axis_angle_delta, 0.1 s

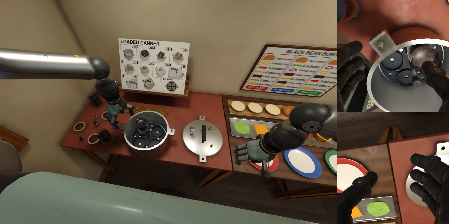R 354 -297 1009, 1 1 -100, 6 100 1, 45, tips 0 -30 145, 23 32 147, 0 32 147, -23 33 147. L 472 310 1008, 0 0 -100, 78 -63 0, 82, tips 0 51 145, 23 -49 147, 0 -49 147, -23 -48 147. Base. Camera 128 11 1585, 59 10 -80, 16 -99 0

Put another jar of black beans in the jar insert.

right position: 0.0 0.1 0.1; rotation: -0.72 -0.70 0.01 0.1; gripper: 4.5; thumb: 0.0 0.0 0.0; index: 0.0 0.0 0.0; middle: 0.0 0.0 -0.1; ring: 0.0 0.1 0.0
left position: -2.3 5.4 -1.0; rotation: -0.01 0.04 -1.00 6.5; gripper: 8.3; thumb: 0.0 0.0 0.0; index: 0.0 0.0 0.0; middle: 0.0 0.0 0.0; ring: 0.0 0.0 0.0
base: 0.0 0.0 0.0
